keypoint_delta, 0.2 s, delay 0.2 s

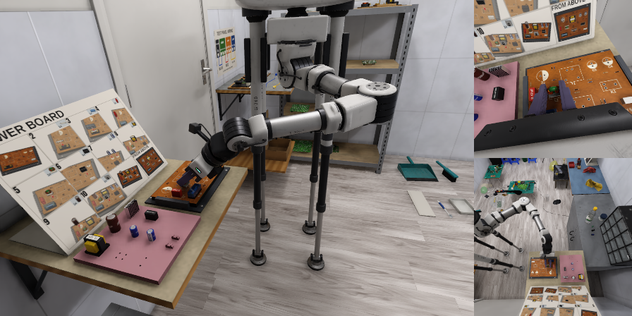R -173 399 642, -71 66 23, 31 0 95, 24. Base. Camera 437, -3 47 88, 100 6 0

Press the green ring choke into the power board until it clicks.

R500509500502499509497499492
